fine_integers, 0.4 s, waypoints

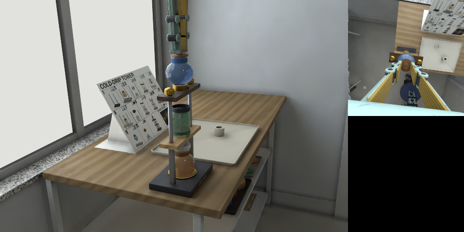R 893 231 433, 0 0 -100, -1 -100 0, 33. Camera 482 1164 546, 40 -86 -31, -91 -41 -3
89343,23120,43274,31404,-108,-24,3307

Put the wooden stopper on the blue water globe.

89304,23118,44677,31455,-13,27,8002
